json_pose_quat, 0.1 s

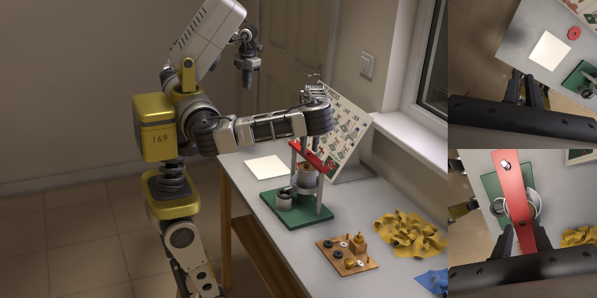R 441 -84 237, 0 1 -100, 100 8 0, 34. L 370 335 322, 0 0 -100, 33 -94 0, 12. Base. Camera -305 -1435 1074, 27 83 -48, 95 -31 -1
{"right": {"position": [0.441, -0.084, 0.237], "rotation": [0.003, -0.679, -0.734, -0.001], "gripper": 0.034}, "left": {"position": [0.370, 0.335, 0.322], "rotation": [0.000, 0.986, 0.169, -0.001], "gripper": 0.012}, "base": [0.000, 0.000, 0.000]}

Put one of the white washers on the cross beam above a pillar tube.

{"right": {"position": [0.443, -0.114, 0.251], "rotation": [0.000, -0.682, -0.731, -0.005], "gripper": 0.031}}
